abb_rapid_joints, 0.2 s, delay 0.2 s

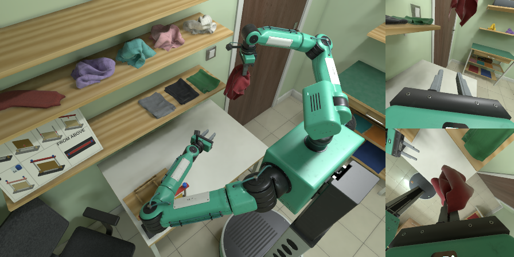R joints 115 37 -87 96 112 -105 6, 558 -167 599, -1 0 -100, 84 -55 -1, 3. L joints 61 58 -87 118 138 -9 -75, 523 74 322, 31 -92 -25, -95 -32 -1, 33. Torso joints 770. Base. Camera -85 673 1405, 50 -39 -77, -63 -78 -1
T_ROB_R: MoveAbsJ [114.6,36.8,-87.5,95.9,112.1,-104.9,5.5], vmax, fine, tool0;
T_ROB_R: g_MoveTo 2.7;
T_ROB_L: MoveAbsJ [61.1,57.5,-87.5,118.1,137.9,-8.7,-75.0], vmax, fine, tool0;
T_ROB_L: g_MoveTo 33.1;
Set_torso [769.7];
Set_base [0.0,0.0,0.0];

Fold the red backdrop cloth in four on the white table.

T_ROB_R: MoveAbsJ [113.0,36.2,-87.9,96.9,110.9,-103.2,6.5], vmax, fine, tool0;
T_ROB_R: g_MoveTo 0.0;
